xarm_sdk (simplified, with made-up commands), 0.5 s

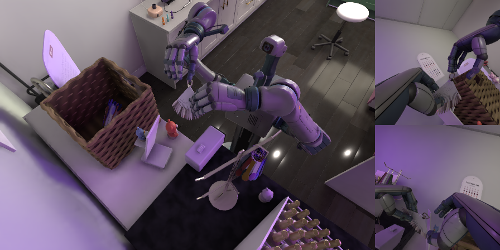R 439 -147 1650, 68 38 -63, 71 -12 70, 42, tips 15 19 122, 21 76 123, 4 76 123, -13 77 119, -27 78 107. L 486 -73 1629, 38 -65 -65, -42 51 -75, 1, tips 16 -40 122, 21 -59 122, 5 -52 124, -12 -51 119, -27 -54 107. Camera 769 135 2111, -38 -33 -86, -59 81 -5
right.set_servo_cartesian([439.3, -147.0, 1649.6, 132.0, -20.5, 101.3])
right.set_gripper_position(382)
right.move_thumb(15.4, 19.3, 121.9)
right.move_index(21.3, 76.3, 123.1)
right.move_middle(4.0, 76.1, 123.1)
right.move_ring(-12.7, 76.7, 119.3)
right.move_little(-27.5, 78.4, 107.1)
left.set_servo_cartesian([486.1, -72.9, 1629.2, -131.0, -4.8, -145.8])
left.set_gripper_position(9)
left.move_thumb(15.8, -39.8, 121.8)
left.move_index(20.5, -59.5, 122.0)
left.move_middle(4.9, -52.2, 123.7)
left.move_ring(-12.4, -51.0, 119.4)
left.move_little(-27.3, -53.7, 106.7)

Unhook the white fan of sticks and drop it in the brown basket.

right.set_servo_cartesian([447.2, -142.7, 1642.3, 132.0, -20.5, 101.3])
right.set_gripper_position(280)
right.move_thumb(15.4, 24.3, 121.9)
right.move_index(21.3, 70.3, 123.1)
right.move_middle(4.0, 69.9, 123.1)
right.move_ring(-12.7, 71.7, 119.3)
right.move_little(-27.5, 72.2, 107.7)
left.set_servo_cartesian([486.4, -72.2, 1629.2, -130.9, -4.9, -145.7])
left.set_gripper_position(0)
left.move_thumb(13.9, -51.9, 116.8)
left.move_index(21.0, -54.2, 120.9)
left.move_middle(5.0, -41.7, 118.5)
left.move_little(-27.4, -54.4, 107.2)
